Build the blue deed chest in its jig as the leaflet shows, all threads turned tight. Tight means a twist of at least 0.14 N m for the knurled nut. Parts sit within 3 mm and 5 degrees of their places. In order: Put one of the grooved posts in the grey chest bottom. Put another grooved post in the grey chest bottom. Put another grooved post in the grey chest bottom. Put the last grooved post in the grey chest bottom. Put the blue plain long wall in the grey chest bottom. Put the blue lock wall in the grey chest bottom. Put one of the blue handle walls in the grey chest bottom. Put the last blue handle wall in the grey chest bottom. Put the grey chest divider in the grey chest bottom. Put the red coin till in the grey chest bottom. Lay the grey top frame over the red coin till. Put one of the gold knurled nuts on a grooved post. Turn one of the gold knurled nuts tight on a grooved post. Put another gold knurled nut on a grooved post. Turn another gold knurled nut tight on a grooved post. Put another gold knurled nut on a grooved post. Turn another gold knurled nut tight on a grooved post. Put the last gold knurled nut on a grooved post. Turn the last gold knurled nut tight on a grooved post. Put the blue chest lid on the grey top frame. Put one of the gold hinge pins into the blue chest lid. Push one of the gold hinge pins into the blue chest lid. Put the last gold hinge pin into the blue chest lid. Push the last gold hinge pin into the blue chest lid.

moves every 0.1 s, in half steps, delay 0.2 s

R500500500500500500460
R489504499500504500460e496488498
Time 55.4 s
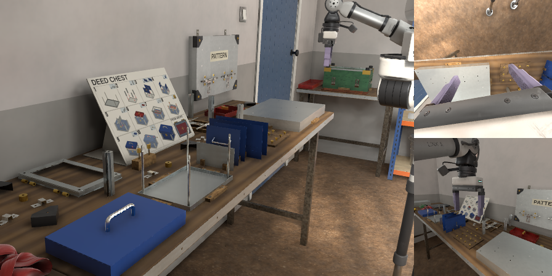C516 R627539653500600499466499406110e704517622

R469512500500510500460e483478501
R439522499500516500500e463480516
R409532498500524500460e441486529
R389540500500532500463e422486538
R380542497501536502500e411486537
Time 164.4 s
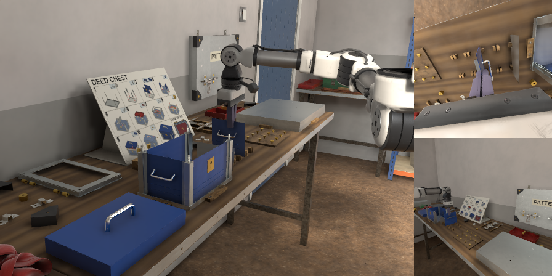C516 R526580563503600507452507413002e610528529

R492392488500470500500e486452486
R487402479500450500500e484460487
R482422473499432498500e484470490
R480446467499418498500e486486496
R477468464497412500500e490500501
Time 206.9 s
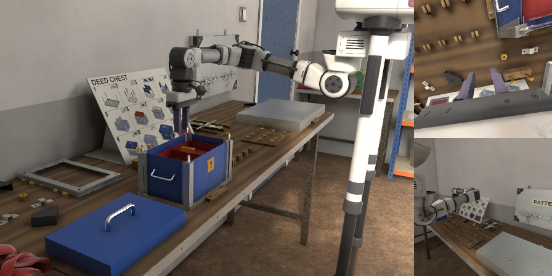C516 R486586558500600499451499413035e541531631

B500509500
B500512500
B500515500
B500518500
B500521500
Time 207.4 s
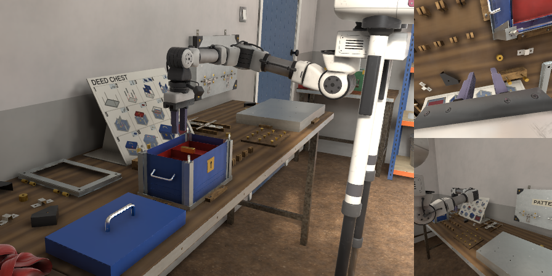C516 R484586554500600499451499413035e538531627

B500524500
B500527500
B500529499
B500531499
B500533500
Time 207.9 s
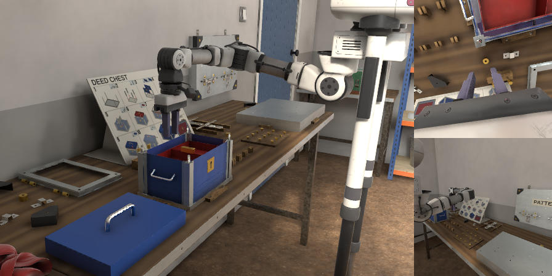C516 R477586542500600499451499413035e532531615

B500536500
B500538500
B500539500
B500541500
B500542499
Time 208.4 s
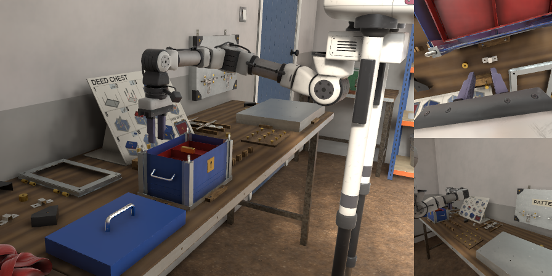C516 R467586525500600499451499413035e522531598

B500543499
B499544500
B499545500
B500545500
B500545500
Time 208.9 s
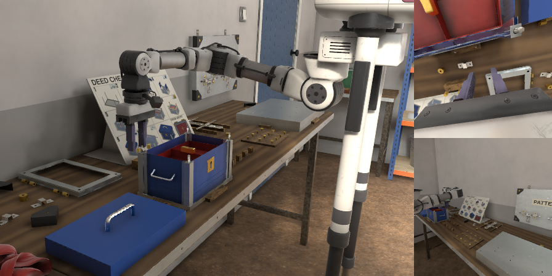C516 R456586504500600499451499413035e511531577

B500545500
B500545499
B500545499
B500544500
B500542500
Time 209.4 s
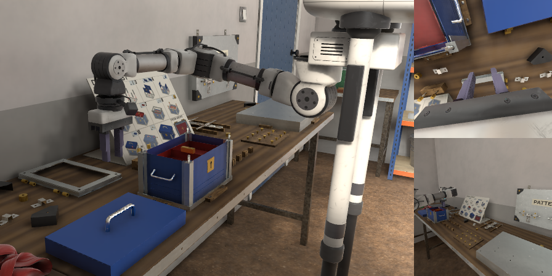C516 R444586483500600499451499413035e499531556

B500541500
R500500500 B500540499
B500539500
B500537500
B500535500
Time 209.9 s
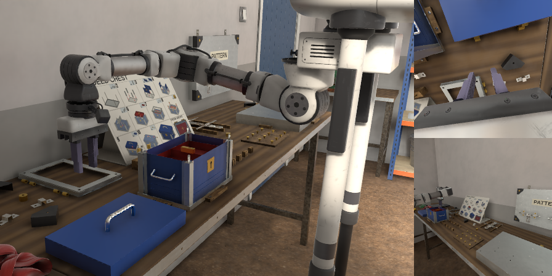C516 R433586464500600499451499413035e488531537

B500532499
B500530500
B500527500
B500525500
B500522500
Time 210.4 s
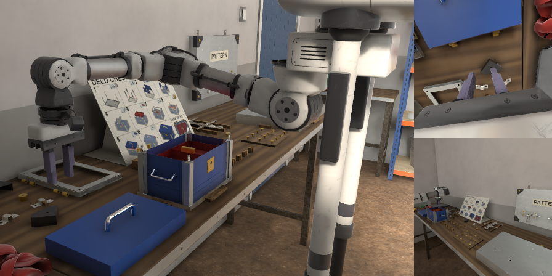C516 R425586449500600499451499413035e479531522

B500520500
B500517500
B500513500
B500510500
B500507499
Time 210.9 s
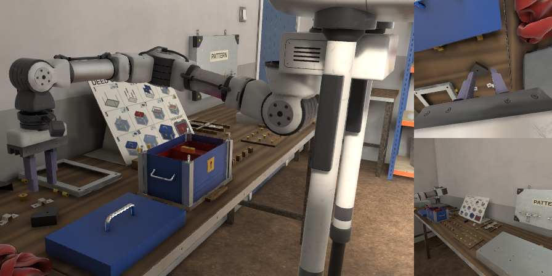C516 R420586440500600499451499413035e475531513

B500504499
hold
hold
R497502518500500500509
R494504539
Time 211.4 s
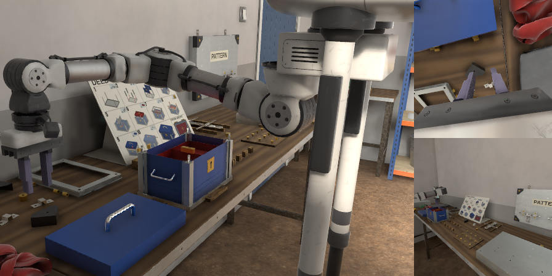C516 R419586439500600499451499413035e474531511

R492506567
R490508593
R487512611e543504563
R486512619e542506559
R485512621e544508555
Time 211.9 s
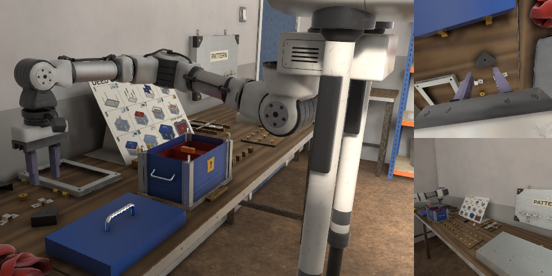C516 R416588458500600499451499413044e481533523

R485512618e540510547
R488510603e535510538
R490508584498500501500e529508531
R492506559
R494504539
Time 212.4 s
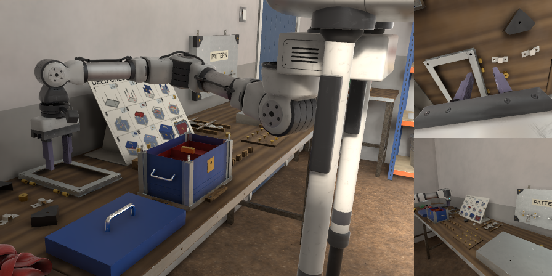C516 R412591487500600498451498413044e491536535

R497502518
hold
hold
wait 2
R491514505
R479530510
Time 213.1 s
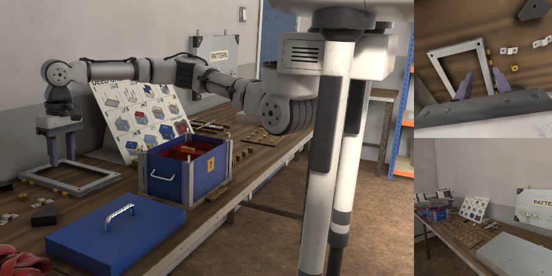C516 R411592493500600498451498413044e492536536

R471546512
R471554512
R481554508e487524490
R493548504e495518497
R500538503
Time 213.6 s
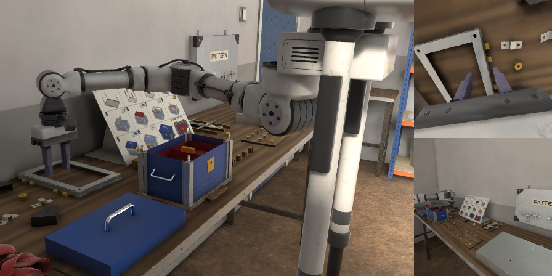C516 R405602495500600498451498413044e488543534

R500528500
R500516500
hold
hold
hold
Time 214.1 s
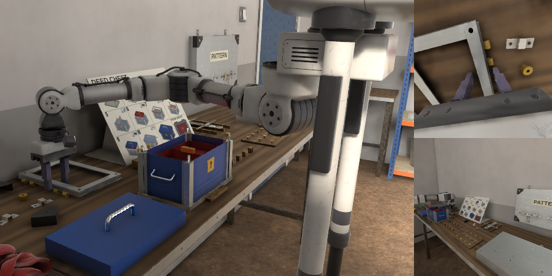C516 R405610495500600498451498413044e488546534

R500500500500500500460
R500500500500500500460
R500500500500500500460
R500500500500500500462
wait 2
R500490500
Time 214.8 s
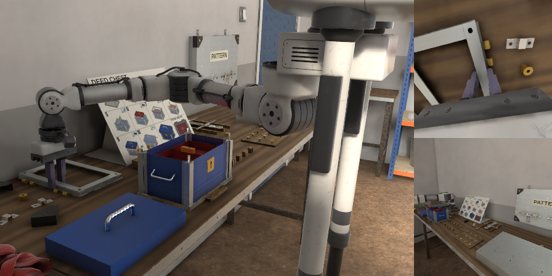C516 R405610495499600498451498413020e488546534

R500472500
R502454499
R506446498
R512436492503500500500e507460502
R522422489e511450504
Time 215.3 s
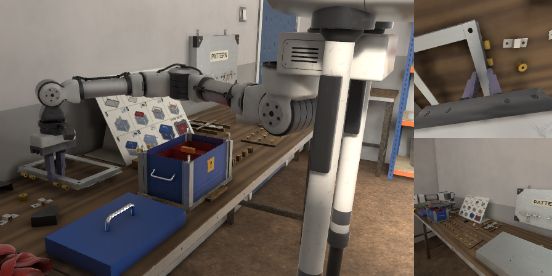C516 R405602495499600497451497413020e489543534

R534404484502504499500e519444507
R547390481502510499500e523442509
R555388482500518500500e532440512
R565394487500528500500e543438516
R571408494502540499500e551442520
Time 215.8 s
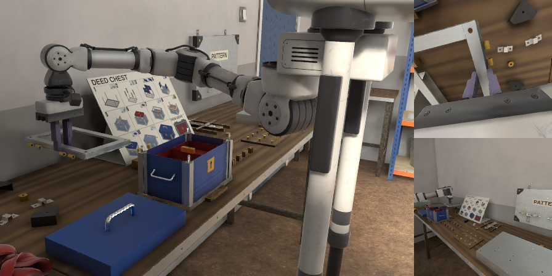C516 R416576491499600498444498417020e495528537

R579426501502554499500e558446522
R583448508500564500500e569452525
R584468515502570499500e575458526
R582484519500576497500e567484529
R579498522500578497500e564502532
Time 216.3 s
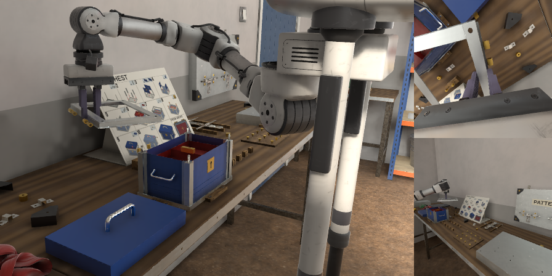C516 R437559492498600500410498456020e512514543

R578508523500578500500e574494529
R578510523502578499500e579480519
R572514520500572497500e574480513
R560520518499562498500e557506517
R544524515499546498500e535526520
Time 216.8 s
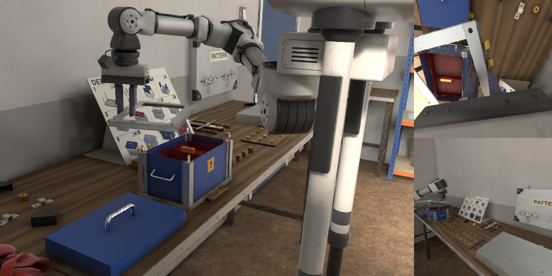C516 R458561498499600501404499527020e532511550

R528526508500526497500
R514520504500512497500
hold
hold
hold
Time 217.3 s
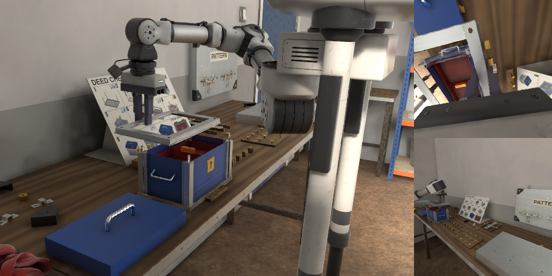C516 R465566500500600501413499549020e538515553

R516504507497500497500
R537514516497498497500
R549526524497498497500
R552536524499498496500
R534540516
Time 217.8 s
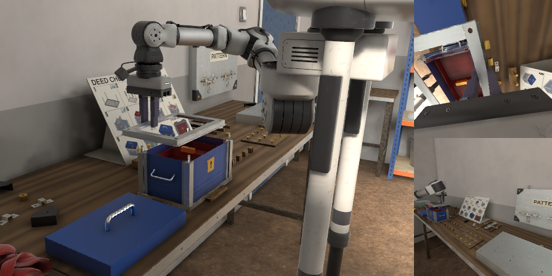C516 R471569503500600500413501549020e545518555

R512534505
R503520500
hold
hold
hold
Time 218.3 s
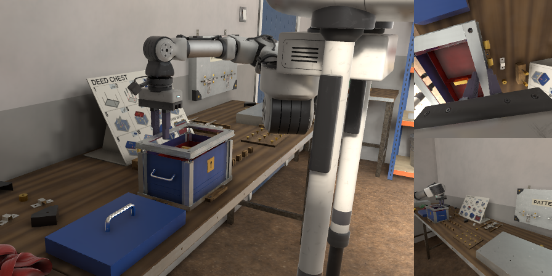C516 R475577505502600499412502548020e549523557

R500500500
R500502500499502498500
R500506500
R500508500
R502508499
R502508499
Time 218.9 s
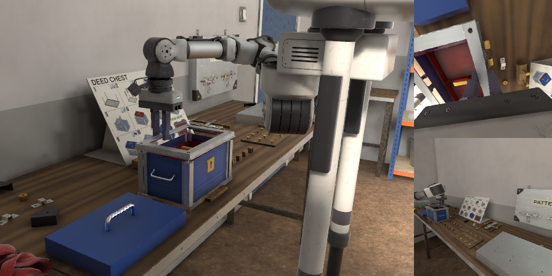C516 R475578505502600499413502549020e549523557

R500510500
R500510500
R500508500
R500508500
R500510500
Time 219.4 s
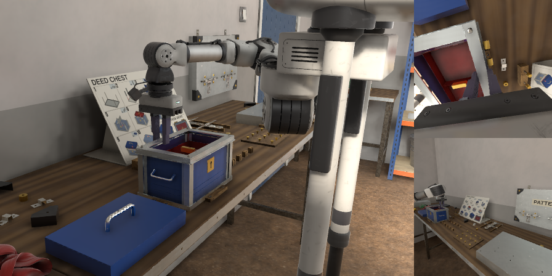C516 R475581505502600499413502549020e549525557

R502510499
R502506499
R500502500
hold
hold
R500498500
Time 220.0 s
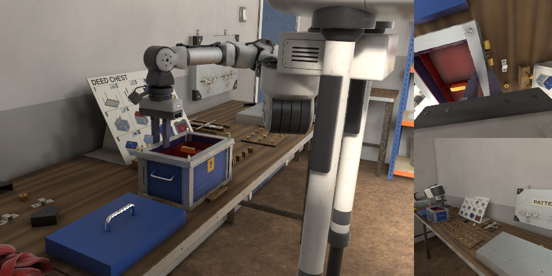C516 R475583505502600499413502549020e549525558

hold
hold
hold
R500500500500500500524
hold
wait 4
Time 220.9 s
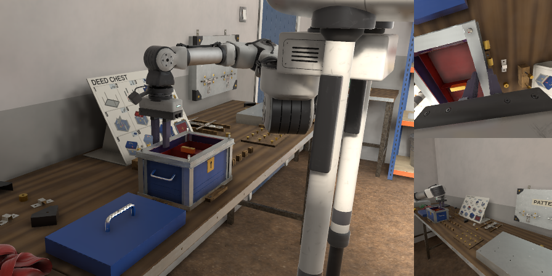C516 R475583505501600499413502549035e549526558

R500496500
R500482500
R499468508498498501500
R501458526497490503500
R502452548491480505500
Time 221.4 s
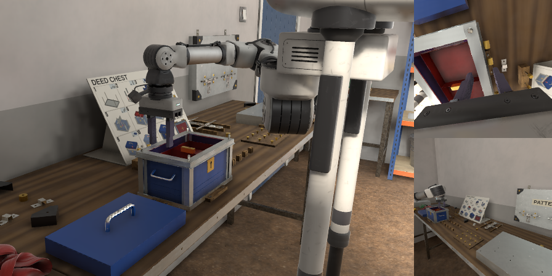C516 R475580505502600499413502548044e550524557

R501444575487472506500
R502440595484464506500
R503446602481460506500e541512499
R505470598483462504500e534500497
R506510587485466505500e526498496
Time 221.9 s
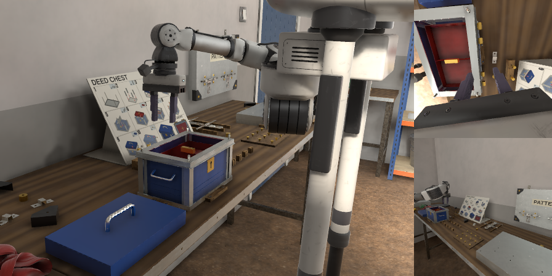C516 R476566523498599487403501525044e561530558

R504554570487472503500e517520501
R503598550493480501500e511550507
R502620530496488501500e509568508
R502616514497494500500e502564506
R501596504e503552503
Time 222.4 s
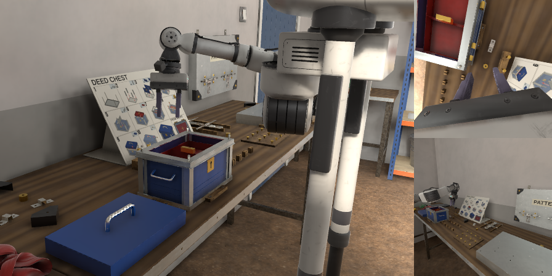C516 R477578543500597475400500500044e566539559

R500568500e501536502
R500540500e503520500
R499518498e497506500
hold
R500498500
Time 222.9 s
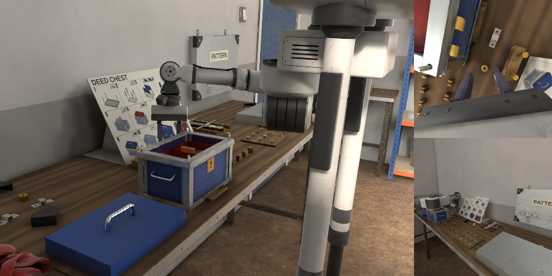C516 R477598544501596474400500498044e567548559

hold
hold
R497514500500498500491
R496530498
R496544495
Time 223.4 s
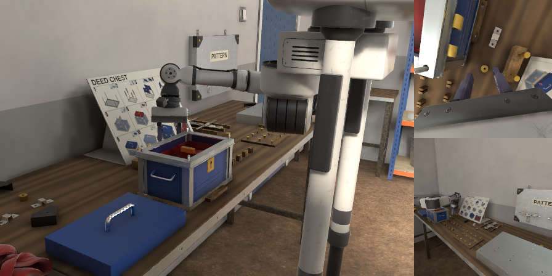C516 R477598544501597474400500498044e567548559

R499550493
R500542494
R502528496
R500514497
hold
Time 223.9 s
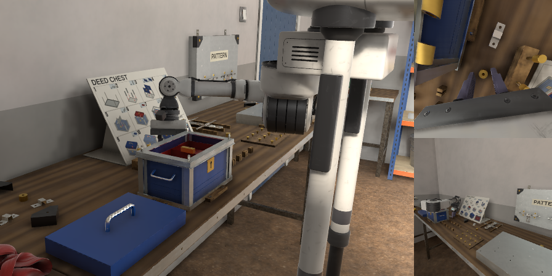C516 R476609542501596474400501498035e566555559

hold
hold
R500500503
hold
R500500503
hold
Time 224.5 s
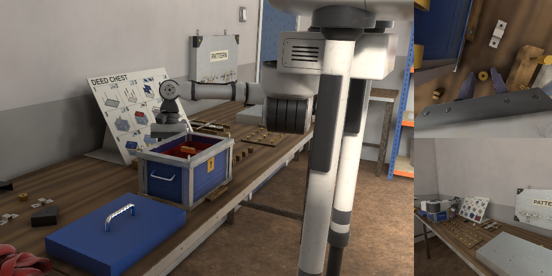C516 R476610542501597474400500498035e566555559

hold
hold
R500500500500500500464
hold
hold
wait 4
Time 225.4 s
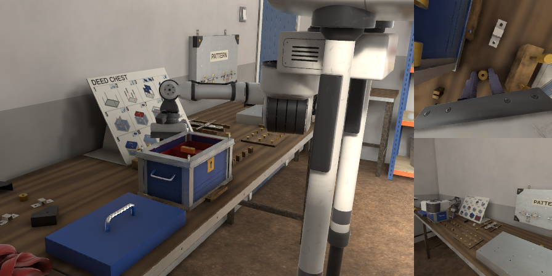C516 R476610543501597474400500498019e566555559

hold
R500492500e498486501
R500474500
R500454500
R500438500
R502420499
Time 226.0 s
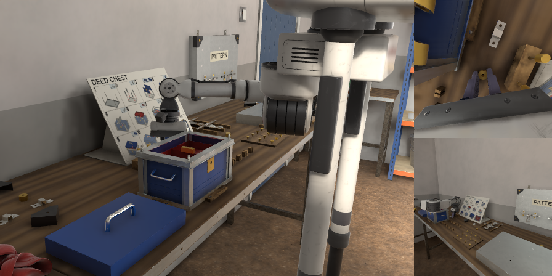C516 R476606543501597474400500498019e566551559

R506398498500498500500e502448499
R512386495500496500500e505438496
R519382492500494500500e508438494
R530398483499490498500e516448491
R543422476499486498500e530444485
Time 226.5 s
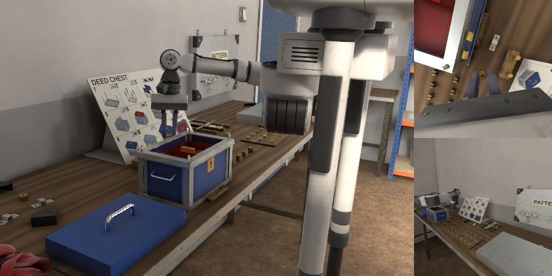C516 R478581542501597474400500496019e567537559

R552452472500484500500e544450481
R553478470500484500500e547476484
R542500478500488500500e536500490
R524518488499492498500
R509520495
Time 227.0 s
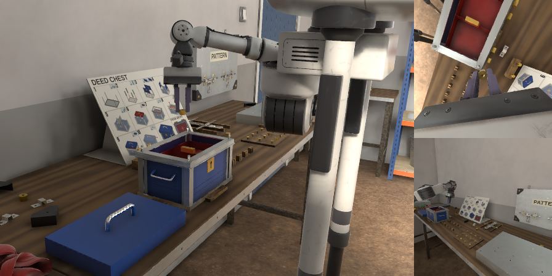C516 R490566535504597475402500483019e577529555

R503512497
hold
hold
hold
R498502501
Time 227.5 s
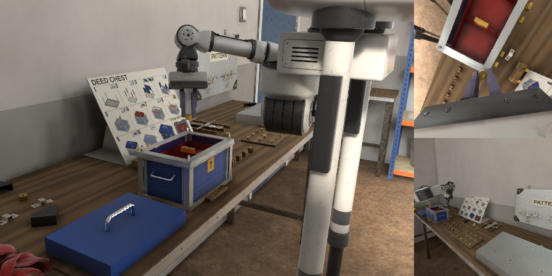C516 R492569534505597475402500481019e578530555

R498506501
R497508500
R497508500
R497508500
R499508498
R499510498
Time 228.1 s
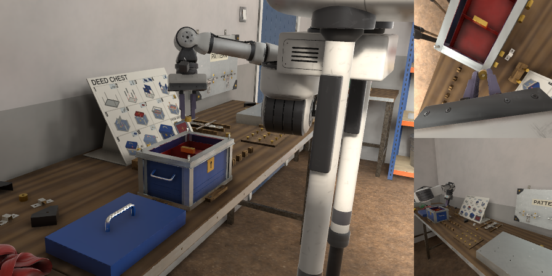C516 R492571534505597475402500481019e578531555

R497510500
R497510500
R500510500
R500510500
R500510503501500502500
